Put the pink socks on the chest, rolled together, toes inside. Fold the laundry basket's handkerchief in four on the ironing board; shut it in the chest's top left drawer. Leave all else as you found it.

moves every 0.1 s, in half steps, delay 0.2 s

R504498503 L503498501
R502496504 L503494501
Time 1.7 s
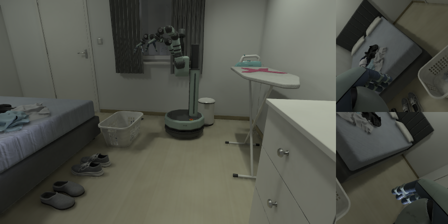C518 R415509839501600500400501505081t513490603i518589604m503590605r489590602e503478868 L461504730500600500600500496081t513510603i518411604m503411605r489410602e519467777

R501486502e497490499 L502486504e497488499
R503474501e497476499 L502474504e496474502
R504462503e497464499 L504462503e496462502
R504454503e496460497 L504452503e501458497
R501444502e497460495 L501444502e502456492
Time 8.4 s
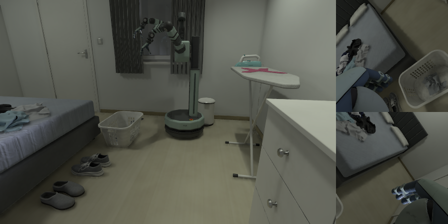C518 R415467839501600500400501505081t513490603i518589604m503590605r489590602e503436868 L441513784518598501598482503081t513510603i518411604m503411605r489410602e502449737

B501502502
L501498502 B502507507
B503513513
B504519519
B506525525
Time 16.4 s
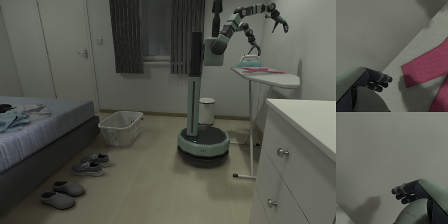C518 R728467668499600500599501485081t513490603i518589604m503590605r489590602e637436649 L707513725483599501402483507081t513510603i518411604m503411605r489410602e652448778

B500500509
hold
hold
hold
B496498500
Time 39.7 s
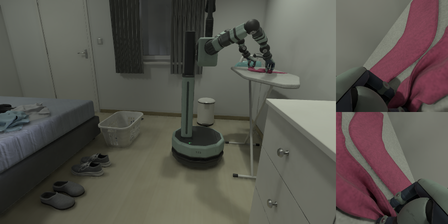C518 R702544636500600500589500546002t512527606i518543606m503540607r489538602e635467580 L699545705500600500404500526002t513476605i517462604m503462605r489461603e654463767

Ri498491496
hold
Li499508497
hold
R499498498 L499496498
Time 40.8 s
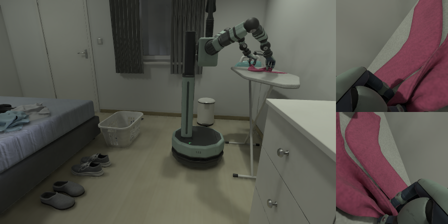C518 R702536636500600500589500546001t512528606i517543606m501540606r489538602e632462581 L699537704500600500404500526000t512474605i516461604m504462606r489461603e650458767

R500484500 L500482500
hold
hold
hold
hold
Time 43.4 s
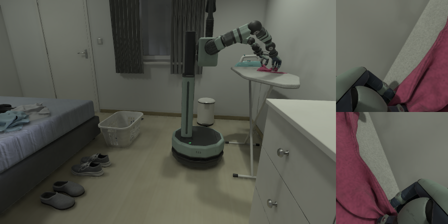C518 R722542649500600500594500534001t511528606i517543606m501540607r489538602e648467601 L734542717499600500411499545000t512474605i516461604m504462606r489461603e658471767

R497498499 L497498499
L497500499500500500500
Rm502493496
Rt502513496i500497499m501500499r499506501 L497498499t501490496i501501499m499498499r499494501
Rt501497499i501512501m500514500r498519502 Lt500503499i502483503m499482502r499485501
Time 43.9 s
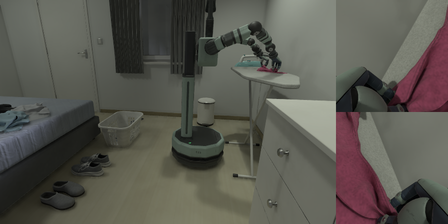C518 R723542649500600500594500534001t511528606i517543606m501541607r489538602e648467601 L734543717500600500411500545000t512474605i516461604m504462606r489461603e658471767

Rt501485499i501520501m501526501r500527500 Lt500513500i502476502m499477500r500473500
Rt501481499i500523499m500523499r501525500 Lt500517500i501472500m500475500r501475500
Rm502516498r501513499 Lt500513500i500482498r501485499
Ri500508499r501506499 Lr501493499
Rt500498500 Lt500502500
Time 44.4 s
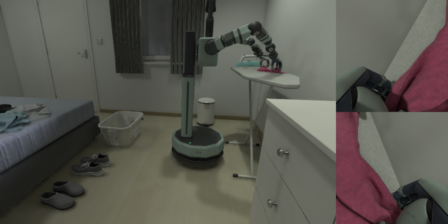C518 R723542649500600500594500534040t513513605i518565606m502566606r489566603e648467601 L734543717500600500411500545039t512487604i518435606m503435606r489434603e658471767

hold
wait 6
R497498499 L497496499
R497494499 L497494499
R497484499 L497484499
R497472499 L497472499
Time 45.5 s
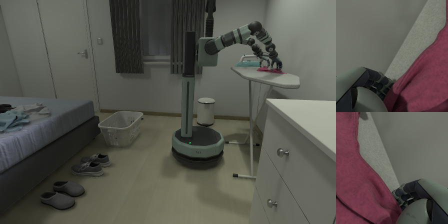C518 R723542649500600500594500534045t513511605i518568605m503568605r489568602e648467601 L734543717500600500411500545044t512489604i517432605m503433606r490432602e658471767

R497458499 L498456496
R497448499 L496446497
R499448498 L497448499
R497460499 L497460499
R497478499 L499478498
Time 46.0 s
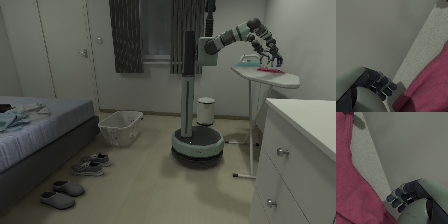C518 R723531649501600500594499534045t513511605i518568605m503568605r489568602e645462601 L734532717500600500411500545044t512489604i517432605m503433606r490432602e656466766

L499492498
hold
hold
hold
B506494497
B517484492
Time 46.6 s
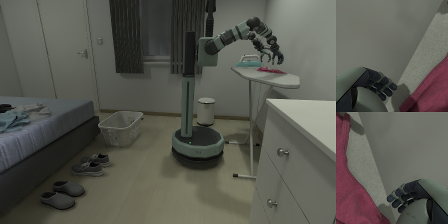C518 R723529649500600500594500534045t513511605i518568605m503568605r489568602e644460602 L734529717500600500411500545044t512489604i517432605m503433606r490432602e655464766

B526476488
B529474487
B523479489
B512489495
hold
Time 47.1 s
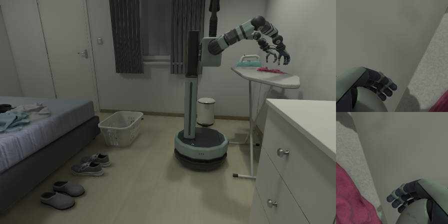C518 R732530632500600501595500531045t513511605i518568605m503568605r489568602e652461587 L746530699499600500412499548044t512489604i517432605m503433606r490431602e669464750

hold
hold
hold
hold
hold
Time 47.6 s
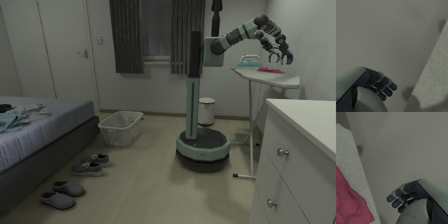C518 R731527632501600500595499531045t513511605i518568605m503568605r489568602e652460586 L745529699500600499413501549044t512489604i517432605m503433606r490431602e669464750

hold
hold
hold
R484494483 L494496485500504500500
R470490464500502500500 L489494467500508500500
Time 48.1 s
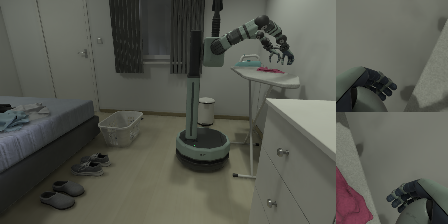C518 R732528631501600500595499531045t513511605i518568605m503568605r489568602e652460586 L746529698500600500413500549044t512489604i517432605m503433606r490431602e669464750

R450480445500504500500 L480488450500514500500
R437476434500504500500 L476486438502518499500
R433474429500504500500 L474484434502518499500
R434474427501504502500 L476486434500518500500
R434474427501504502500 L476488434500518500500
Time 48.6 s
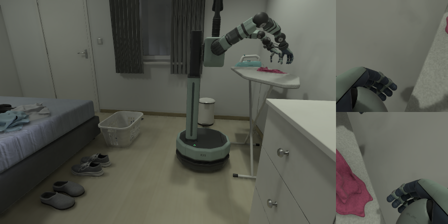C518 R723525621501600500596499529045t513511605i518568605m503568605r489568602e643457576 L743528688500600500418500557044t512489604i517432605m503433606r490431602e670463746

R433476429500504500500e431506442 L476488434500520500500t500498500i500502500m500502499r500502500
R436476430500506500500e432512445 L476490429499520498500t500496500
R437476429499510503500e433512454 L477498424499520498500t501491499i500504499m500503499
R440478430499514503500e436514461 L481506417500520500500t500498500i500501500m500501500
R445480430498516501500 L483512412500522500500t500501500
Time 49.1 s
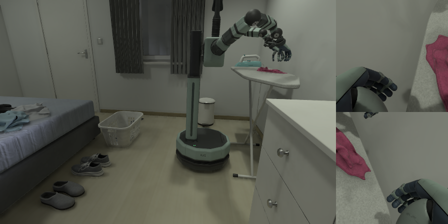C518 R704518599501600501597499523045t513511605i518568605m503568605r489568602e620457556 L736525668500600500430500572041t512487604i517434605m503434605r490433602e673460734

R446480429500516500500 L482518407500522500500
R447480431500518500500 L482520406500522500500m500499500
R448480432498518501500e454536473 L482518406498522501500
R448480437499518503500e462540475 L483516412497520499500
R458484447499514503500 L487514428499516498500
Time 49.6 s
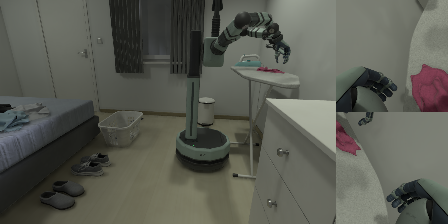C518 R689513580501600500600499508045t513511605i518568605m503568605r489568602e603465547 L732529643500600501446499584039t513486604i517434605m503435605r490433602e677464715

R469488462498510501500 L489510449500512500500
R483492482 L494506476500506500500
R495494498500502500500
hold
hold
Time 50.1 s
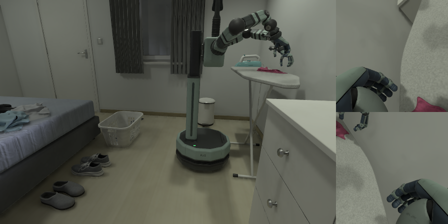C518 R681510568500600500600500499045t513511605i518568605m503568605r489568602e597470544 L729532628500600501456499590040t513486604i517434605m503434605r490433602e677467705

R496500502
hold
L499506503t500499500i500501500r500502500
R499498503 L502522504504500503500t500494500i500504500m500501500
L505538504506500503500t500499500i500501500m501500500
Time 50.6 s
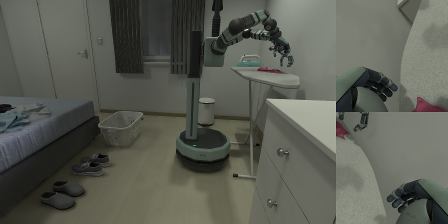C518 R681510569500600501600500498045t513511605i518568605m503568605r489568602e597470544 L730532628500600500456500590040t513486604i517434605m503434605r490433603e677468705

L502546504505502502500t500501500m500501500
L500544504e511534492
L499534503502500499500
L499520503
L497508504500500500500
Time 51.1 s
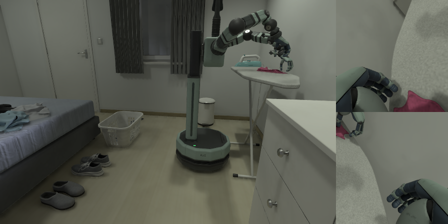C518 R681510569500600501600500498045t513511605i518568605m503568605r489568602e597470544 L731543628498600504457496590038t512486604i517436605m503435605r490435603e679474702

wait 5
L499498503
hold
L499498503
hold
hold
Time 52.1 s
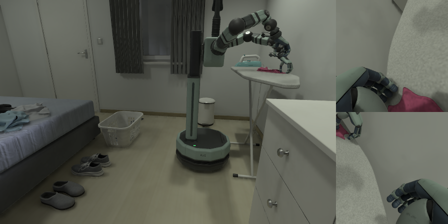C518 R681510569500600501600500498045t513511605i518568605m503568605r489568602e597470544 L731545629498600505457495590038t512486604i517436605m503435605r490435603e679475702

hold
L497500504
L497502504
L497504504
L497504504
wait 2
Lt500497500i500504500m500503500r500504500
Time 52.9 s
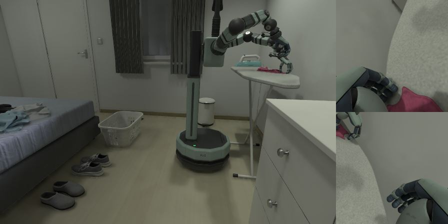C518 R681510569500600501600500498045t513511605i518568605m503568605r489568602e597470544 L731545629498600504457496590038t512486604i517435605m503435605r490435603e679475702

Lt500496500i500505500m500505500r500506500
Lt500496500
Lt500496500i500505500m500504500r500506500
Lt500496500i500506500m500504500r500506500
Lt500496500m500504500r500506500
Lt500496500i501506500m500504500r500506500
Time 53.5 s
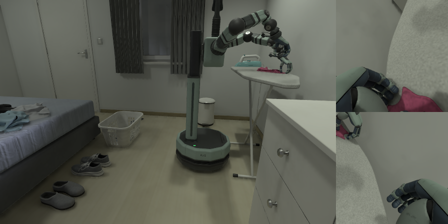C518 R681510569500600501600500498045t513511605i518568605m503568605r489568602e597470544 L731545629498600504457496590028t513481604i517440606m503441605r490443603e679475702

Lt500496500i501506499m500504500r500506500
Lt500496500i500506499m500504500r500506500
Lt500495500i500506500m500505500r500506499
L498502501t500495500m500505500r500506499
Lt500494500i500504500m500505500r500506500
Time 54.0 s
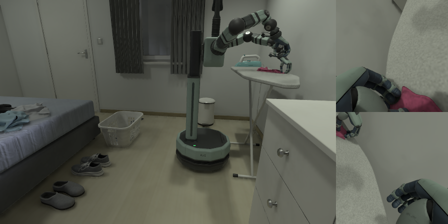C518 R681510569500600501600500498045t513511605i518568605m503568605r489568602e597470544 L731545629498600504457495590019t513478605i518448605m503447605r490451603e679475702

L498504501t500493500i500506500m500505500r500505500
Lt500496499i500506500m500505500r500505500
Lt500497499i500506500m500505500r500505500
Lt500498499i500506499m500505500r500503500
Li500506498m500505500
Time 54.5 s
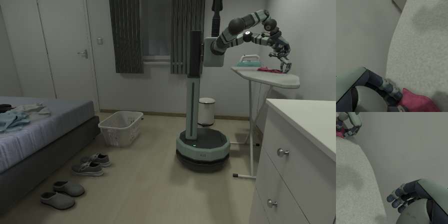C518 R681510569500600501600500498045t513511605i518568605m503568605r489568602e597470544 L731545629498600505457495590009t513476605i518455606m503455605r489460602e679475702

Li500505498m500505500
Lt500495499i499500500m500501500
Lt501488498i499502500m500501499
Lt501482495i499505498m501503498
Lt502479493i499509496m501504497
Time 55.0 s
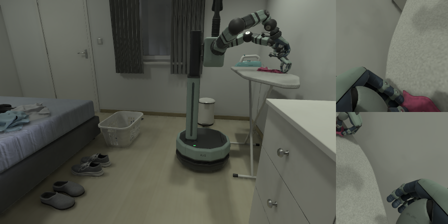C518 R681510569500600501600500498045t513511605i518568605m503568605r489568602e597470544 L731545629498600505457495590004t513476605i518460605m503459606r489462602e679475702

Lt502481493i499509496m501505498
hold
Lt502481493
hold
Lt503480493
L498492505497500499500
L496482509492500498500
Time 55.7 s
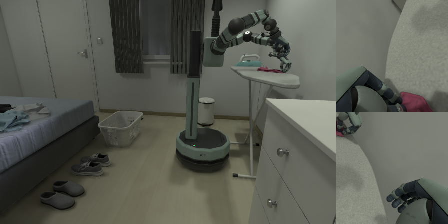C518 R681510569500600501600500498045t513511605i518568605m503568605r489568602e597470544 L731545629498600505457495590000t512472605i515461604m504461604r489462602e679475702

L492468515486500494500
L489450522479502491500
L486444530476502488500
L485448535473502487500
L483462541473502487500
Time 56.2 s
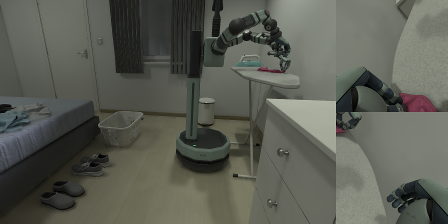C518 R681510569500600501600500498045t513511605i518568605m503568605r489568602e597470544 L730539631502600495457505590000t512472605i515461604m504461605r489462602e680472712

L480472547470504486500
L477484551468504487500
L476494553468502487500
L477504551471502488500
L480518547474504489500e486556571
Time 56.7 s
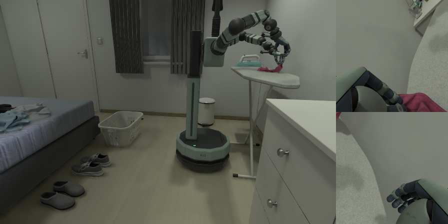C518 R681510569500600501600500498045t513511605i518568605m503568605r489568602e597470544 L725530642515593466463537585000t512472605i515461604m504461605r489462602e677474743

L482528543476504490500e486562559
L485532540476502490500
L486530533480502492500t503483494i502508496m499502498r500498500
L487524527486502494500t502492497i502499500m499493500r499492500
L492516518491500496500t501503499i502486501m499488500r499484501
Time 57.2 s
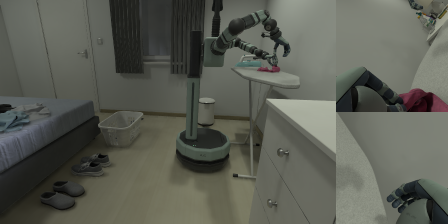C518 R681510569500600501600500498045t513511605i518568605m503568605r489568602e597471544 L720535653523581445469559575000t512472605i515461604m504461605r489462602e673488758

L495506507495500498500t500509501i500484501m500485501r500484501
L496500502t500511501i501484500m500486501r501490500
L497494504t500507501i500491500r501493499
L495486507i500497499
L493474513503500501500
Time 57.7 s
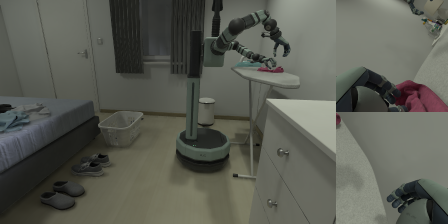C518 R681510569500600501600500498045t513511605i518568605m503568605r489568602e597471544 L719538656524577440471564571021t513478604i518443606m503445605r489445603e671491761

L493466513508500502500t500502500i500499500m500498500r500497500
L497464506514500504500t500505500i500495500m500495500r500495500
L500466496521502509500t500508500i500492500m500492500r500492500
L503470485527502513500t500510500i500489500m500489500r500490500
L506474481532500513500t500509500r500491500
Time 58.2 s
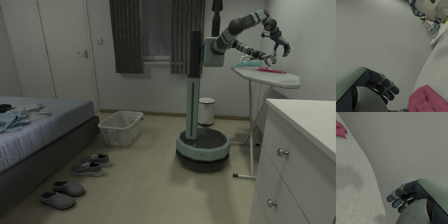C518 R681510569500600500600500498045t513511605i518568605m503568605r489568602e597471544 L718532658523580445470560574028t513481605i517441605m503441605r490440602e669486762

L507476478533500512500
L507474478533500512500
L506476481532500513500
L505478484529500512500
L504482486524500510500
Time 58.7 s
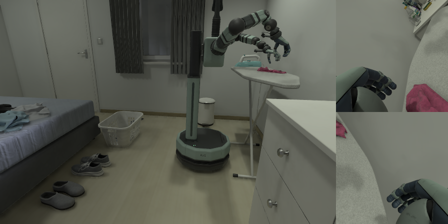C518 R681510569500600500600500498045t513511605i518568605m503568605r489568602e597470544 L720525654511596473465530589050t513492605i517430605m503430605r490429602e672466746

L502490492514500506500
L499496498
hold
hold
L499498503
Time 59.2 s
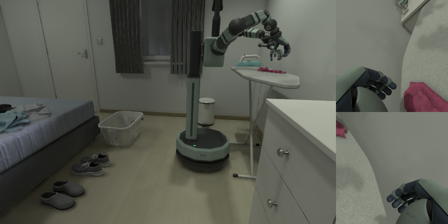C518 R681510569500600501600500498045t513511605i518568605m503568605r489568602e597471544 L721522651505599487463514592050t513492605i517430605m503430605r490429602e672461738

L502504492503498501500t500502500i500497500m500497500r500498500
L509518475508496502500t500506500i500494500m500494500r500494500
L518534452514496506500i500494500m500494500e525514423
L526546434521494509500
L528552429521494509500
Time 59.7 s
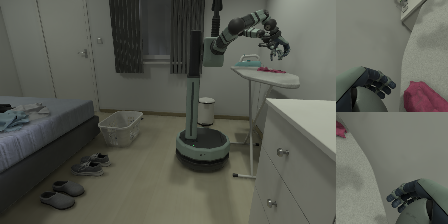C518 R681510569500600500600500498045t513511605i518568605m503568605r489568602e597470544 L723525648504600491461510592057t513495605i517426605m503426605r490425602e675462729

L524554435518494508500
L515550456514494504500
L508548477507496501500
L503540494
L501532502500500500500
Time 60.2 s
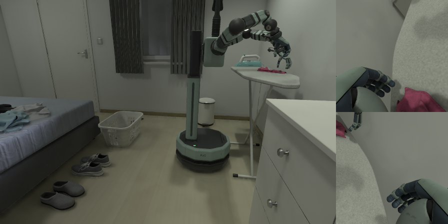C518 R681510568500600501600500498045t513511605i518568605m503568605r489568602e597470544 L729537633497600507457492590062t513498605i517424605m503424605r490423602e678468706

L499518503
L498506501
hold
hold
hold
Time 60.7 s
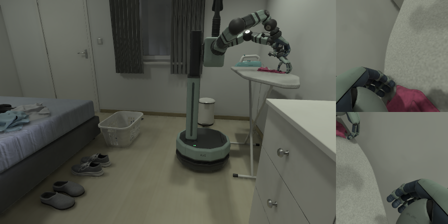C518 R681510569500600501600500498045t513511605i518568605m503568605r489568602e597470544 L729545631496600508456491590062t513498605i517424605m503424605r490423602e679473703

L497500504
L497502504
L497504504
L497504504
L497506504
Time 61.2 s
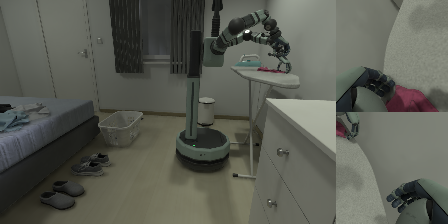C518 R681510569500600501600500498045t513511605i518568605m503568605r489568602e597470544 L729545632497600507456492590062t513498605i517424605m503424605r490423602e679473703

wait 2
L497504504t500499500i500503500m500502501r500502500
Lt500495500i500506500m500505500r500505500
Lr500505500
Li500506500m500505500r500505500
Lt500496500i500505500m500505500r500505500
Lt500496500i500506500m500505500r500505500
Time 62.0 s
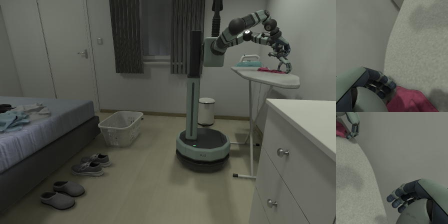C518 R681510569500600501600500498045t513511605i518568605m503568605r489568602e597470544 L729545631497600507456492590054t513494605i517428605m503428605r490428602e679473703

Lt500496500i500505500m500505500r500505500
Lt500496500i500505500m500505500r500505500
Lt500496500i500505500m500504500r500505500
Lt500496500i500505500m500504500r500505500
Lt500496500i500505500m500504500r500505500
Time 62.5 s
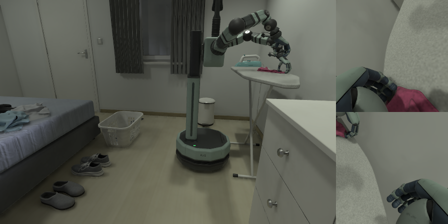C518 R681510569500600501600500498045t513511605i518568605m503568605r489568602e597470544 L729545631497600507456492590043t513490605i517434605m503435605r490435602e679473703

Lt500495500i500505500m500504500r500505500
Lt500495500i500505500m500504500r500505500
Lt500495500i500505500m500504500r500505500
Lt500495500i500505500m500504501r500505500
Lt500494500i500505500m500504501r500505500
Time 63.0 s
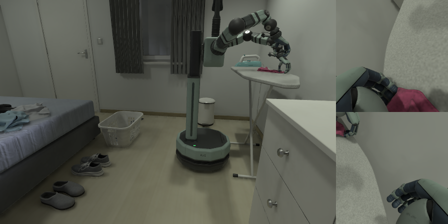C518 R681510569500600501600500498045t513511605i518568605m503568605r489568602e597470544 L729545632497600507456492590033t512485605i517439605m503440605r490443602e679473703

Lt500494500i500505500m500504500r500505500
Lt500494500i500505500m500506500r500505500
Lt500493500i500505500m500506500r500505500
Lt500492499i500505500m500505500r500505500
Lt500491499i500505500m500506500r500505500
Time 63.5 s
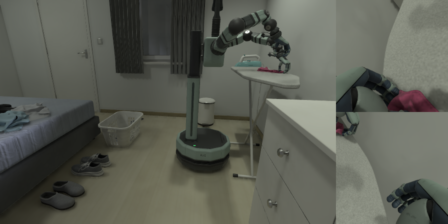C518 R681510569500600501600500498045t513511605i518568605m503568605r489568602e597470544 L729545632496600508456491589023t512482605i517445605m503446605r490449602e679473703

Lt500497499i500505500m500506500r500505500
Li500505500m500506500r500505500
Li500506500m500506500r500506500
Li500506500m500506500r500506500
Li500506500m500506500
